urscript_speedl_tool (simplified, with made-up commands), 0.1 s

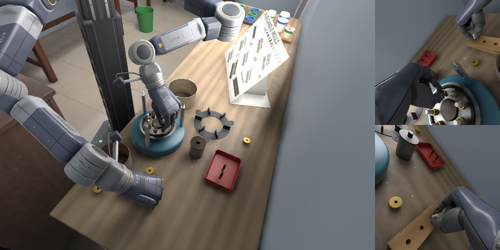R -53 605 219, 0 100 0, 100 0 1, 0, tips 15 37 125, 16 57 126, 7 43 70, -10 41 62, -22 40 56. L -29 541 440, 0 100 0, -72 0 70, 0, tips 15 -37 125, 17 -57 126, 7 -43 70, -10 -41 62, -21 -40 56. Base. Camera 649, 8 77 63, 100 -10 0

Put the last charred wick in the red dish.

right: speedl(in_tool([0.000, 0.000, 0.000, 0.00, 0.00, 0.00]), a=5)
right: rq_move(255)
right: set_thumb([0.000, 0.000, 0.000])
right: set_index([0.000, 0.000, 0.000])
right: set_middle([0.000, 0.000, 0.000])
right: set_ring([0.000, 0.000, 0.000])
right: set_little([0.000, 0.000, 0.000])
left: speedl(in_tool([0.000, 0.000, 0.000, 0.00, 0.00, 0.00]), a=5)
left: rq_move(255)
left: set_thumb([0.000, 0.000, 0.000])
left: set_index([0.000, 0.000, 0.000])
left: set_middle([0.000, 0.000, 0.000])
left: set_ring([0.000, 0.000, 0.000])
left: set_little([0.000, 0.000, 0.000])
set_base([0.000, 0.000, 0.00])
